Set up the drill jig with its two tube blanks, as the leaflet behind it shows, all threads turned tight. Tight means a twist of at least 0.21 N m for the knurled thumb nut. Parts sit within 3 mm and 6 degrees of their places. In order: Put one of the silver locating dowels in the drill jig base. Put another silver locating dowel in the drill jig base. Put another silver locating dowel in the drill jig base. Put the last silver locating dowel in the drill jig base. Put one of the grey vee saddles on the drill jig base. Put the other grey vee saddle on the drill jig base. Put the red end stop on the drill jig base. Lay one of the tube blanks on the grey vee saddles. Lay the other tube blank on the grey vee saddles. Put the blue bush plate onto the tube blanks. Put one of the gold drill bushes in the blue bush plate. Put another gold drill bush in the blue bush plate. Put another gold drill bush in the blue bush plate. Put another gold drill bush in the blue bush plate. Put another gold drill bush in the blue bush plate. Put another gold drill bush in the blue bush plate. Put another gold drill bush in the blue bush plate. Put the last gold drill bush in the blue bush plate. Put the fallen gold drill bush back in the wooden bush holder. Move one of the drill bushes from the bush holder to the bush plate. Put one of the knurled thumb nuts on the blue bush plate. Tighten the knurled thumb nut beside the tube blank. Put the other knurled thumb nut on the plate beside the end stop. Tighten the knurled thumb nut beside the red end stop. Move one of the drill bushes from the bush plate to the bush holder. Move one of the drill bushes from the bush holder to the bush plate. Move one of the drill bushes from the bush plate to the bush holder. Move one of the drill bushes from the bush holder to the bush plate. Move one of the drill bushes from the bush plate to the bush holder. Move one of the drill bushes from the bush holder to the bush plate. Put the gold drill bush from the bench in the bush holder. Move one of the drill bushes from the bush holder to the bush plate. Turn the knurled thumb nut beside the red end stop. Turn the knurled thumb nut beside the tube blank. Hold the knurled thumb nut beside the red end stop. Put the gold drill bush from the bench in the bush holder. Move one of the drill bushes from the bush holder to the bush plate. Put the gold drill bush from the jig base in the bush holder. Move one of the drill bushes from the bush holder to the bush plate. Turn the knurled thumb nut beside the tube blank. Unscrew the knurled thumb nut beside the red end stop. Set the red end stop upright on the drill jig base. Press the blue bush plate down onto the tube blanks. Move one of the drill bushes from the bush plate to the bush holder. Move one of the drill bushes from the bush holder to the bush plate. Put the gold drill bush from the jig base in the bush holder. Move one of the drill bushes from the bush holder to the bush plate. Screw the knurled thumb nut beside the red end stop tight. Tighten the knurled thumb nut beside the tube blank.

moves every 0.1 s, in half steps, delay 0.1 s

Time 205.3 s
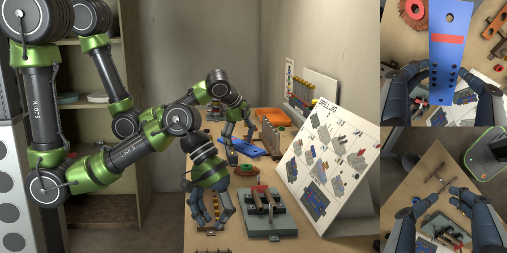C517 R507608423500600500422500563020t500481645i512518646m488518646e415588440 L540604536505600503589494545052t500536645i512466647m488466646e444584544

L514494341499532498500
L516494342499532498500
L514496343499532498500
L514498343499532498500
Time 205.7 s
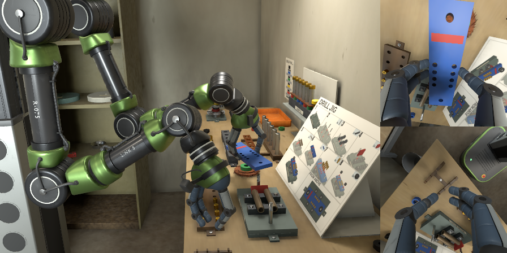C517 R508608423500600500422500563020t500481645i512518646m488518646e415588440 L542604511506600503595493529052t500536645i512466647m488466646e449582537

L513498346498532496500
L514500352498532496500
L512504366498528496500
L510508385499524498500
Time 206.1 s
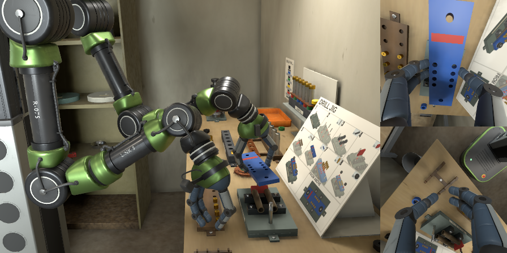C517 R508608422500600500422500563020t500481645i512518646m488518646e415588440 L545604487508600502599492512052t500536645i512466647m488466646e454578528

L505514418499518498500
L504518447499512498500
L501516473
hold
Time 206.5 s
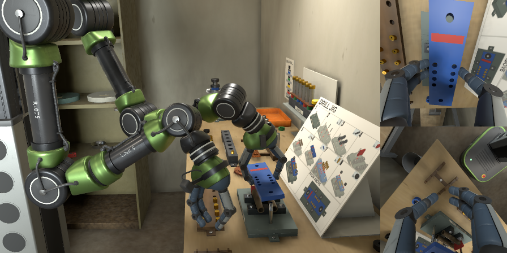C517 R508608422500600500422500563020t500481645i512518646m488518646e415588440 L546606473508600501600491502052t500536645i512466647m488466646e457575521

hold
hold
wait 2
L497496504
L498496505
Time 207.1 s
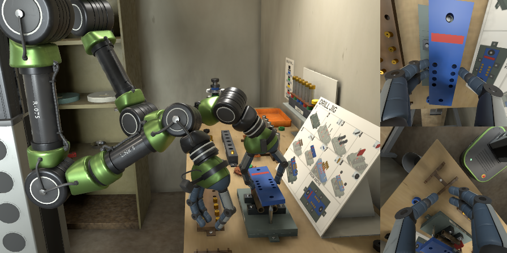C517 R508608422500600500422500563020t500481645i512518646m488518646e415588440 L547608470509600500600491500052t500536645i512466647m488466646e457575521

L499496507
L498496505
hold
hold
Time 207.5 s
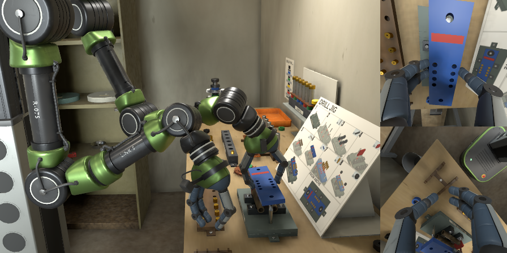C517 R508608422500600500422500563020t500481645i512518646m488518646e415588440 L547608471509600500600491500052t500536645i512466647m488466646e457575521

L495498503500502500500
L492500502
L492504502
L495508503
L499508503
L503504501
